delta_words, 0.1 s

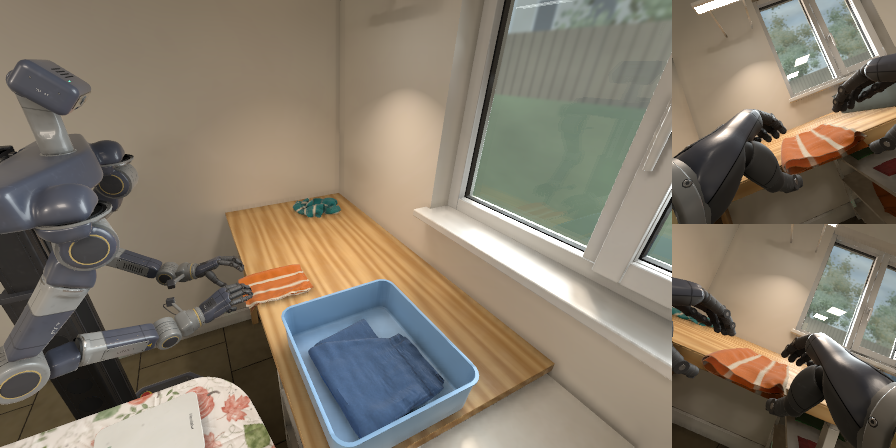R -326 708 813, 51 57 64, 56 -79 25, 70, tips 15 5 124, 21 89 126, 4 89 126, -13 90 122, -28 92 108. L -378 708 928, 82 57 -4, -56 79 -26, 70, tips 15 -4 125, 21 -89 125, 4 -89 125, -13 -90 121, -28 -91 108. Base. Camera 1542, 0 46 89, 100 0 0

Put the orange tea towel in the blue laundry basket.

R right 7 down 23 away 3 tipaway 2 tipright 4 close 1t500500500i500499500m500500500r500499500l500500500 L right 6 down 23 away 4 tipaway 2 tipright 4t500500500i500500500m500500500r500500500l500500500 B500500500
